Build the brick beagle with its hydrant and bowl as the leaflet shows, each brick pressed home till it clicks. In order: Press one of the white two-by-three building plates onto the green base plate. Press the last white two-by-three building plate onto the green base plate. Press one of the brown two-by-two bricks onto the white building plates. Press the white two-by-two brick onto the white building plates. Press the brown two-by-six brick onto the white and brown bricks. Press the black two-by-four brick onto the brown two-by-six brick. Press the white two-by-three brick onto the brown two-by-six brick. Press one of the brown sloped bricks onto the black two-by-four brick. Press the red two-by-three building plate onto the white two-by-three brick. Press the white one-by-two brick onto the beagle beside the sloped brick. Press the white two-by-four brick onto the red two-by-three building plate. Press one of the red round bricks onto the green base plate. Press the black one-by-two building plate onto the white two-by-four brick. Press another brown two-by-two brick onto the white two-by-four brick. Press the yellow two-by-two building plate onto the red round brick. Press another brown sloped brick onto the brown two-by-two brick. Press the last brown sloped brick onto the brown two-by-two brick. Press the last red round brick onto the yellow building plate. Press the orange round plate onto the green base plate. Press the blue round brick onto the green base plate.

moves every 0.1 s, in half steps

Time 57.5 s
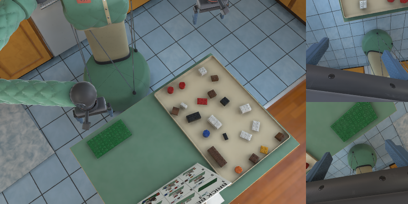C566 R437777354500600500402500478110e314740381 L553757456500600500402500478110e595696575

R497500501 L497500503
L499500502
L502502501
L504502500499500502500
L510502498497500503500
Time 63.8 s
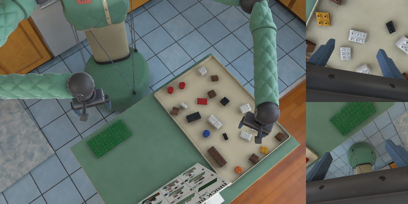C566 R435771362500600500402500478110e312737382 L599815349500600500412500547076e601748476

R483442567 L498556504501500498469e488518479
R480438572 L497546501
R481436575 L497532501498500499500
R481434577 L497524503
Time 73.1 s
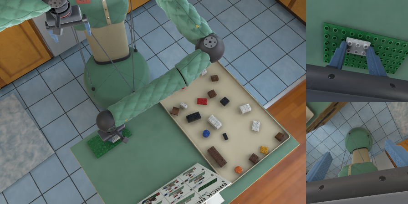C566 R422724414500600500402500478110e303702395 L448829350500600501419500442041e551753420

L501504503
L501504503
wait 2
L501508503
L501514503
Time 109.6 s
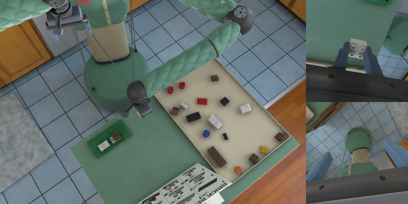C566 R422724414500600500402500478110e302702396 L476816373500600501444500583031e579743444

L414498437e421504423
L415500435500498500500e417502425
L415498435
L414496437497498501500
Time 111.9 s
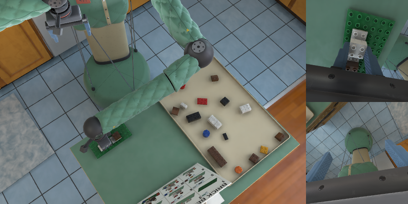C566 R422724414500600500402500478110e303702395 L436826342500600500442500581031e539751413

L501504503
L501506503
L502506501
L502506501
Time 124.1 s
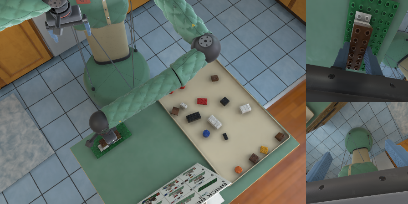C566 R422724414500600500402500478110e303702395 L443823346500600500442500581031e546747417

L501506503
hold
L501504503
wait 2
L501510503
L501516503
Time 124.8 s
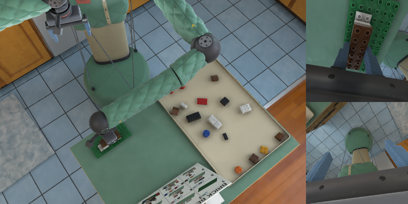C566 R422724414500600500402500478110e303702395 L443823346500600500442500581031e546748417

L501522503
L501526503
L501526503
hold
L501510503
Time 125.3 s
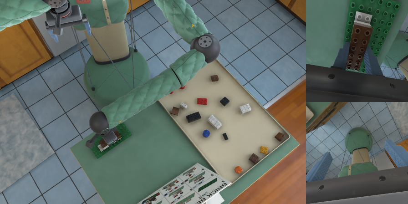C566 R422724414500600500402500478110e303702395 L443824346500600500442500581031e546749416

L501502503
L501500503
hold
hold
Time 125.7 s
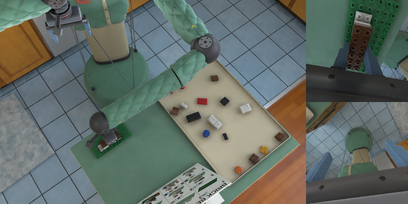C566 R422724414500600500402500478110e303702395 L443824346500600500442500581031e546749417

hold
L501500503500500500510
hold
hold
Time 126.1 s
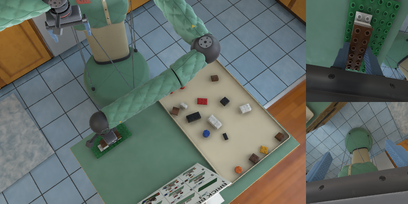C566 R422724414500600500402500478110e303702395 L443824346500600500442500581040e546749417

hold
L503496503
L507478503
L515460507e508474506
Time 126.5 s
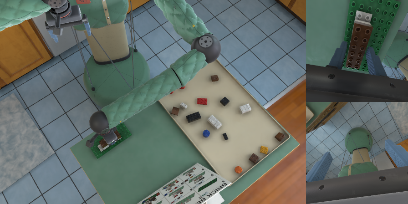C566 R422724414500600500402500478110e303702395 L443822346500600500442500581041e546748417

L542458514500502500500e528476517
L572468521500504500500e551488532
L595484528500506500500e571494547
L607496531500508500506
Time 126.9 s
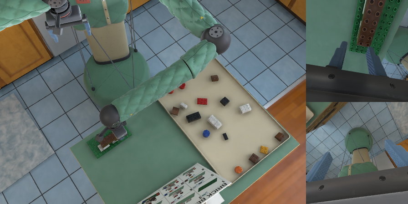C566 R422725414500600500402500478110e303702395 L457815350500600500444500583041e558743425

L608502529500508500500
L609504530501510498500e570506558
L606506532501510498500e567504561
L609506531500510500500e565502565
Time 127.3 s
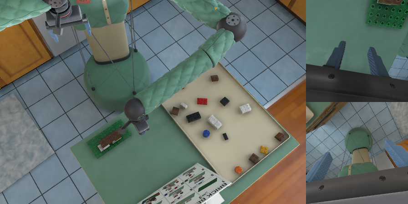C566 R422724414500600500402500478110e302702395 L480815356500600500450500587047e574743439

L609508531500510500500
L609504530500512500500
L609506531500512500500e555508569
L609506530501510498500e550502569
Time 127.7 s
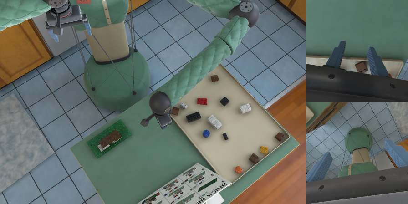C566 R422724414500600500402500478110e302702395 L504817363500600499458500591047e589744456

L605504530501508498500e545504566
L605506530500510500500e541510565
L601508528500508500500e537512563
L593514527500506500500e530512555
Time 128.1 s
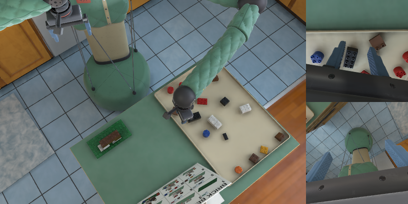C566 R422724414500600499402500478110e302702395 L527818369500600499464500593047e599745472

L575520523501504498500e522512543
L556522517501502498500e514506528
L533526510
L511524505
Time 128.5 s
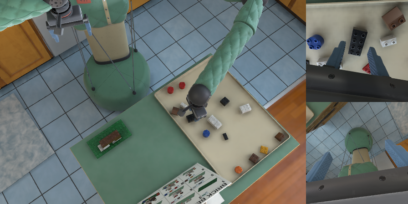C566 R422725414500600500402500478110e302703395 L540823373500600500466500594047e603747481

L499514502
hold
hold
hold
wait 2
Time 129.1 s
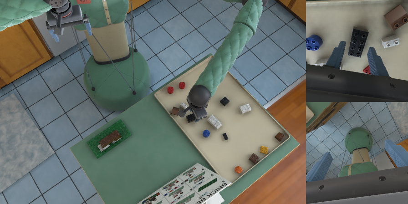C566 R422724414500600500402500478110e303702395 L540825373500600500466500594047e603748481

L496500500
hold
L495500502
hold
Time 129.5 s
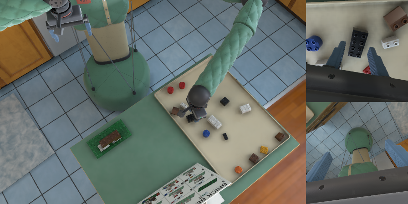C566 R422724414500600500402500478110e303702395 L539825373500600500466500594047e603748480

hold
L497516501
L499532502
L499532502
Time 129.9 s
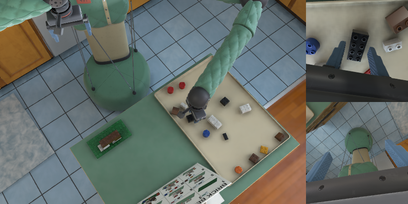C566 R422724414500600500402500478110e303702395 L540829373500600500466500594047e603749480

L497518501
L497508501
hold
hold
L497500501500500500460
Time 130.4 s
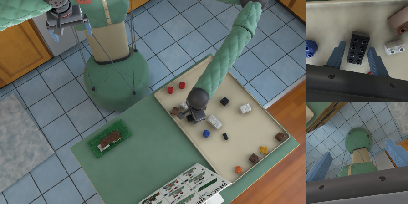C566 R422724414500600500402500478110e303702395 L539831373500600500466500594047e603751480

L497500501500500500460
L499500502500500500460
L498500504500500500460
L497500501500500500490
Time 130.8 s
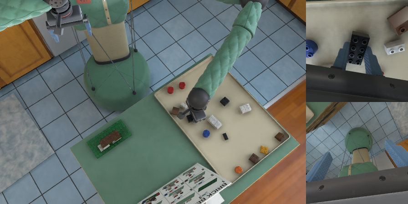C566 R422724414500600500402500478110e303702395 L539831373500600500466500594031e603751480

L497500501500500500490
L497496501500500500490
L497476503
L489454500
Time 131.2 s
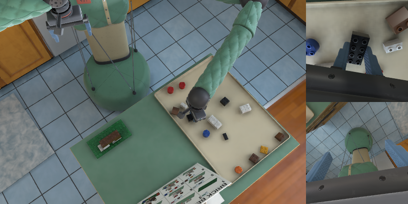C566 R422724414500600500402500478110e303702395 L539827373500600500466500594031e603750480

L466444493498498499500e487476475
L438444487500496500500e476472452
L414456481500494500500
L395466475500492500500
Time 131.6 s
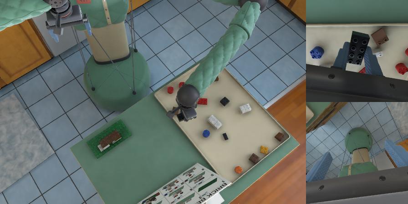C566 R422724414500600500402500478110e302702395 L525817369500600500462500593031e599745473

L391480475500490500500
L391484475500490500500e445488414
L389486474500490500500e442488415
L389484474500490500500e436492414
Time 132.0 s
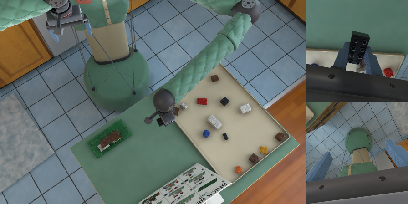C566 R422724414500600500402500478110e303702395 L502813363500600500455500589031e589743456

L390486477500490500500e437492421
L388486476499490502500e431494420
L392484473499490502500e429496424
L391486475500490500500e423498423
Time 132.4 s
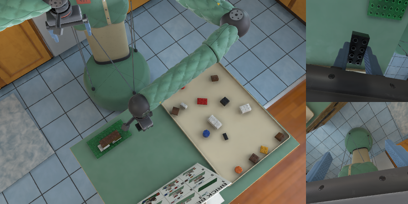C566 R422724414500600500402500478110e303702395 L478810357500600501449499586031e575740440

L391486475498490499500e417494425
L393488476498492499500e420498433
L394494476499492502500e419500437
L402504478499492502500
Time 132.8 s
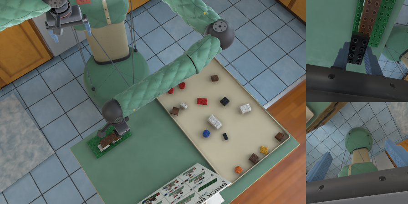C566 R422724414500600500402500478110e303702395 L455808351500600500443500582031e559739426

L429518483
L451532491
L477534496
L495530502
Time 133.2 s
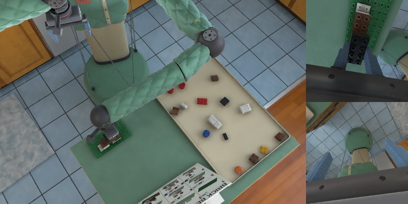C566 R422724414500600500402500478110e303702395 L446814348500600500442500582031e549742419

L503520503
L503512503
L502506501
hold
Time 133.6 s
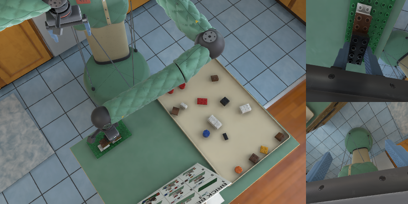C566 R422724414500600500402500478110e302702395 L446816348500600500442500582031e549744419

hold
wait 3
L505500504
hold
hold
